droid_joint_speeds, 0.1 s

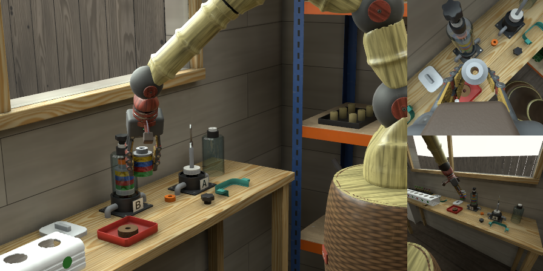R joints 9 16 42 75 -38 41 95, 665 -218 172, 12 -44 -89, -97 -24 -1, 52. Torso joints 245. Base. Camera 465 1496 695, 2 -97 -25, -100 -1 -2

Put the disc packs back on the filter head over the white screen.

[0.35, -0.01, -0.12, -0.12, 0.13, 0.35, 0.26, 0.69, 0.000, 0.000, 0.000, 0.00]
